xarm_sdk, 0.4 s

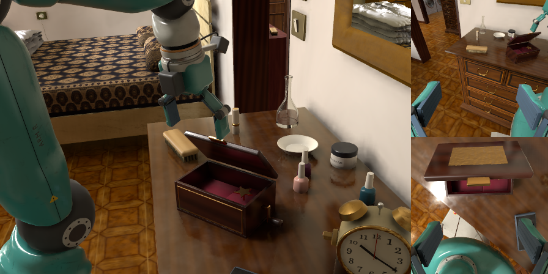R 149 -442 210, 10 -15 -98, -82 -58 1, 96. L 335 54 296, 24 -93 -28, -97 -24 -3, 96. Camera -500 -264 508, 87 -26 -42, -30 -95 -5
right.set_servo_cartesian([148.7, -441.8, 209.7, 179.7, -10.2, -54.8])
right.set_gripper_position(848)
left.set_servo_cartesian([334.5, 53.5, 295.7, -174.5, -73.4, -81.3])
left.set_gripper_position(850)

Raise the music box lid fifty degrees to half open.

right.set_servo_cartesian([130.5, -417.4, 227.1, 180.0, -9.9, -54.9])
left.set_servo_cartesian([334.5, 53.4, 295.8, -174.5, -73.4, -81.3])
